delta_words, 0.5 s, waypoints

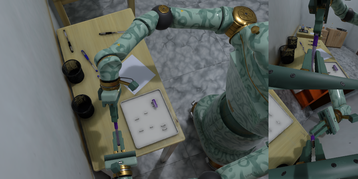R -97 908 266, 6 74 -67, -9 -66 -74, 10. L -91 961 214, -16 6 99, 99 5 16, 10. Base. Camera 1160, -3 92 38, 100 3 0

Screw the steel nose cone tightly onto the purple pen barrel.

R down 2 near 2 close 10 L right 0 close 10
